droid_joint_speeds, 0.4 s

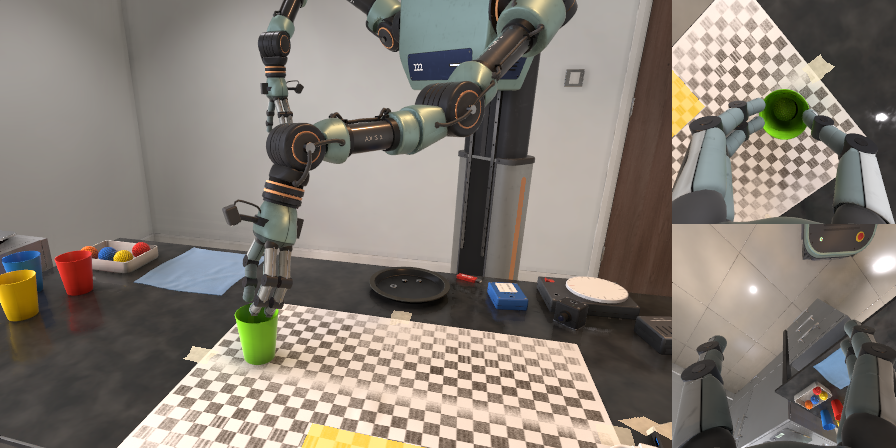R joints -30 137 122 115 -40 -57, 411 -362 283, 0 0 -100, 0 100 0, 126, tips 0 -75 146, 12 74 147, -12 74 147. L joints 47 4 41 -2 -67 89, 720 296 102, 35 8 -93, 3 -100 -8, 41, tips 0 29 146, 12 -29 147, -12 -30 147. Torso joints 765. Camera 901 865 406, -46 -83 -30, -87 49 0

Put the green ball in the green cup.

[0.00, 0.00, 0.00, 0.00, 0.00, 0.00, 0.00, 0.000, 0.000, 0.000, 0.000, 0.000, 0.000, 0.000, 0.000, 0.000, -0.01, 0.00, 0.04, 0.00, -0.03, 0.00, 0.59, 0.000, 0.008, 0.000, 0.000, -0.009, 0.000, 0.000, -0.006, 0.000, 0.000]
